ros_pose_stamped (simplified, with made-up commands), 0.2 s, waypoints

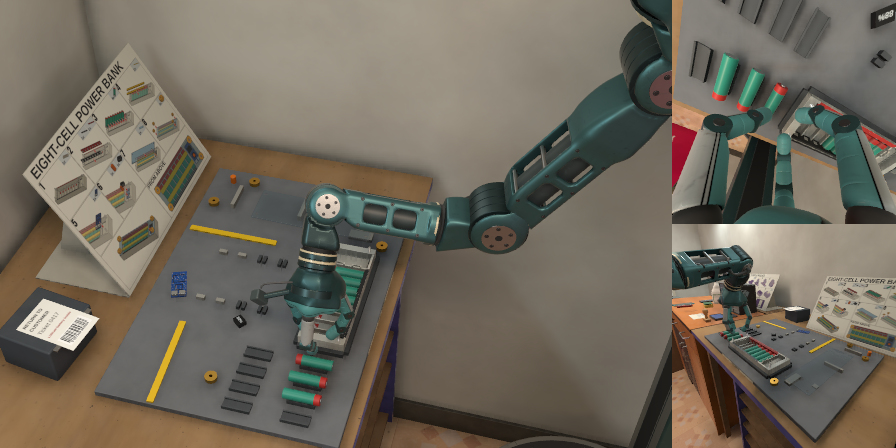R 514 185 74, 0 0 -100, 5 -100 0, 32, tips 0 -25 152, 21 12 152, -21 12 152. Base. Camera 167 1124 1267, 23 -69 -68, -95 -31 0
pose: {position: {x: 0.5139, y: 0.1851, z: 0.0735}, orientation: {x: 1.000, y: 0.027, z: -0.001, w: 0.001}}
gripper: {position: 0.0322}
thumb: {thumb_x: 0.0000, thumb_y: -0.0252, thumb_z: 0.1521}
index: {index_x: 0.0209, index_y: 0.0120, index_z: 0.1521}
middle: {middle_x: -0.0207, middle_y: 0.0119, middle_z: 0.1519}
base: {forward: 0.0000, left: 0.0000, turn_left: 0.000}

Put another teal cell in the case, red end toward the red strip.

pose: {position: {x: 0.5106, y: 0.2363, z: 0.0742}, orientation: {x: 1.000, y: 0.027, z: 0.000, w: -0.002}}
gripper: {position: 0.0329}
thumb: {thumb_x: 0.0000, thumb_y: -0.0247, thumb_z: 0.1522}
index: {index_x: 0.0210, index_y: 0.0120, index_z: 0.1521}
middle: {middle_x: -0.0205, middle_y: 0.0117, middle_z: 0.1516}
base: {forward: 0.0002, left: 0.0000, turn_left: 0.000}
